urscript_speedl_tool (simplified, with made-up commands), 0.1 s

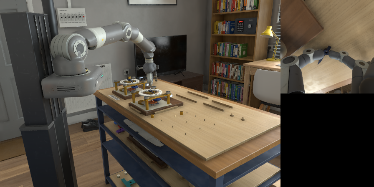R 60 440 1610, 4 100 -1, 15 0 99, 10, tips 0 -20 159, 30 125 157, 0 14 160, -30 121 160. Base. Camera 461, -1 30 95, 100 5 0

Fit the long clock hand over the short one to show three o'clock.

speedl(in_tool([0.001, 0.003, 0.005, 0.00, 0.00, 0.00]), a=5)
rq_move(255)
set_thumb([0.000, 0.000, 0.000])
set_index([0.000, 0.000, 0.000])
set_middle([0.000, 0.000, 0.000])
set_ring([0.000, 0.000, 0.000])
set_base([0.000, 0.000, 0.00])
